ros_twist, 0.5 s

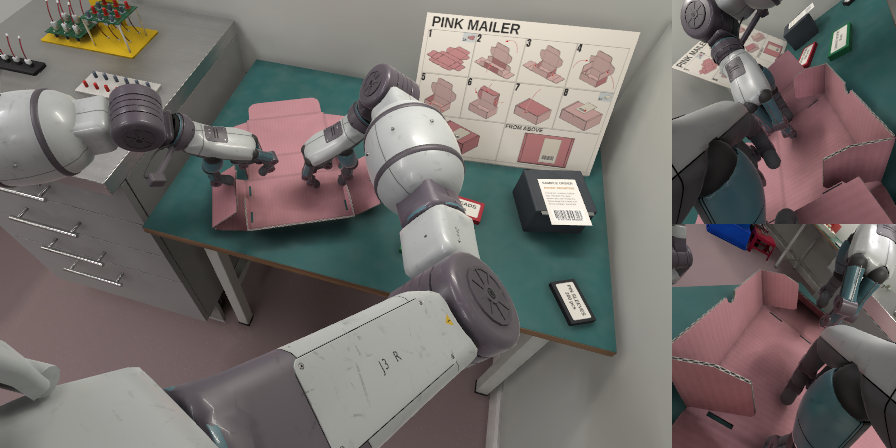R 708 -219 23, 10 4 -99, -34 94 0, 24, tips 22 25 153, 23 85 154, 9 56 81. L 642 -62 68, 21 -4 -98, -46 88 -13, 31, tips 21 -24 137, 23 -95 140, 9 -54 93. Base. Camera 103 -371 740, 56 12 -82, 21 -98 0

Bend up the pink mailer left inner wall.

right_twist: {linear: {x: 0.000, y: 0.000, z: 0.000}, angular: {x: 0.00, y: 0.00, z: 0.00}}
right_gripper: {position: 0.008}
right_thumb: {thumb_x: 0.000, thumb_y: 0.000, thumb_z: 0.000}
right_index: {index_x: 0.000, index_y: 0.000, index_z: 0.000}
right_middle: {middle_x: 0.000, middle_y: -0.002, middle_z: 0.002}
left_twist: {linear: {x: -0.028, y: 0.054, z: 0.016}, angular: {x: -0.07, y: -0.05, z: -0.02}}
left_gripper: {position: 0.031}
left_thumb: {thumb_x: 0.004, thumb_y: 0.004, thumb_z: 0.001}
left_index: {index_x: 0.000, index_y: 0.000, index_z: 0.000}
left_middle: {middle_x: 0.000, middle_y: 0.000, middle_z: 0.000}
cmd_vel: {linear: {x: 0.000, y: 0.001}, angular: {z: 0.001}}
